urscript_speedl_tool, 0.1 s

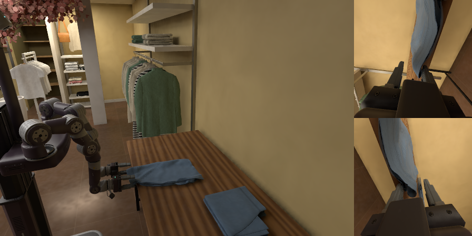R -286 848 1087, 95 7 31, 7 -100 2, 56. L -344 851 1236, 95 6 31, -6 100 -2, 48. Base. Camera 877, 0 36 93, 100 1 0

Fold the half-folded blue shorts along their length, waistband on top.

speedl(in_tool([-0.001, 0.005, 0.033, 0.00, 0.00, 0.00]), a=5) # right
rq_move(104) # right
speedl(in_tool([0.000, -0.003, 0.034, 0.00, 0.00, 0.00]), a=5) # left
rq_move(124) # left
set_base([0.000, 0.000, 0.00])
